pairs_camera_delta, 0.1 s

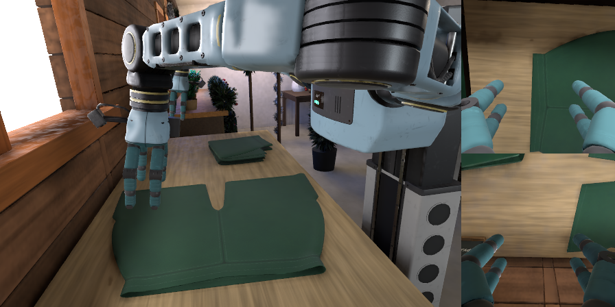R -191 -147 1054, -10 95 30, 12 31 -94, 90, tips 19 -52 131, 19 54 131, -19 54 131, -19 -54 131. L -143 56 498, -11 95 29, -13 -30 95, 89, tips 19 52 131, 19 -53 131, -19 -53 131, -19 53 131. Base. Camera 412, -6 -95 -31

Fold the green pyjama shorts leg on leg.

R: position x=-27 y=+46 z=-37 rotation rx=-0.9 ry=-1.1 rz=+3.6 grip=-9 thumb thumb_x=+0 thumb_y=+5 thumb_z=+1 index index_x=+0 index_y=-6 index_z=+1 middle middle_x=+0 middle_y=-6 middle_z=+1 ring ring_x=+0 ring_y=+6 ring_z=+1 | L: position x=-15 y=+22 z=+11 rotation rx=-0.2 ry=-0.7 rz=+3.9 grip=-23 thumb thumb_x=+0 thumb_y=-8 thumb_z=+1 index index_x=+0 index_y=+11 index_z=+1 middle middle_x=+0 middle_y=+11 middle_z=+1 ring ring_x=+0 ring_y=-12 ring_z=+1 | base forward=+0 left=+0 turn_left=+0.0
